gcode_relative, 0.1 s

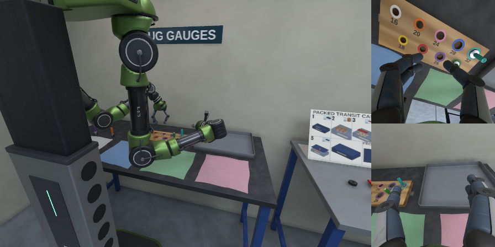R 457 -399 180, 93 7 -37, 8 -100 0, 126, tips 0 -75 146, 12 74 147, -12 74 147. L 558 -66 132, -1 1 -100, 35 -94 -1, 40, tips 0 29 145, 12 -28 146, -12 -29 146. Base. Camera -465 -545 577, 89 26 -38, 28 -96 1

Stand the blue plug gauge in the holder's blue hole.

T2 G91 G1 X4.4 Y23.2 Z0.4 A-0.3 B-0.2 C2.4 S40.6
